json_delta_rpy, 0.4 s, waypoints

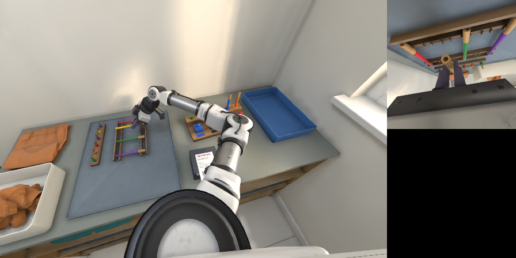R 747 258 899, -11 67 -74, -98 -18 -1, 11. Base. Camera 246 -6 1463, 62 -5 -78, -7 -100 0

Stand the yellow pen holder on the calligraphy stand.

{"arm": {"position": {"x": 19.2, "y": -99.6, "z": 64.1}, "rotation": {"roll": -19.1, "pitch": -3.3, "yaw": 8.1}, "grip": 0.00}}
